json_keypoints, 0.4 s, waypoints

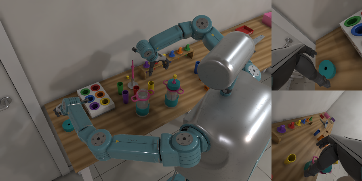R 477 -157 1076, -1 0 -100, -21 -98 1, 92, tips 15 -6 124, 21 100 125, 4 100 125. L 692 335 935, 0 0 -100, -99 -13 0, 96, tips 15 9 124, 21 -103 125, 4 -103 126. Base. Camera -84 649 1917, 47 -52 -72, -75 -67 -1
{"right": {"points": [478.0, -156.0, 1195.7, 488.4, -102.0, 1075.4, 464.8, -211.1, 1076.2], "thumb": [14.6, -6.4, 124.4], "index": [21.4, 100.3, 125.1], "middle": [3.8, 100.0, 125.4]}, "left": {"points": [691.2, 335.3, 1054.6, 634.1, 327.2, 934.5, 749.0, 342.6, 934.7], "thumb": [15.1, 9.2, 123.7], "index": [21.3, -103.2, 125.0], "middle": [4.1, -102.9, 125.6]}, "base": [0.0, 0.0, 0.000]}

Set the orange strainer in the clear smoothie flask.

{"right": {"points": [447.7, -218.6, 1175.7, 480.6, -174.8, 1055.2, 411.7, -262.6, 1056.2], "thumb": [14.7, -6.1, 124.4], "index": [21.3, 100.3, 125.1], "middle": [3.8, 100.7, 125.3]}, "left": {"points": [691.2, 335.2, 1054.5, 634.0, 327.2, 934.4, 749.0, 342.6, 934.6], "thumb": [15.1, 8.4, 124.5], "index": [21.2, -103.4, 125.5], "middle": [4.2, -103.8, 125.4]}, "base": [-0.1, 0.0, 0.000]}
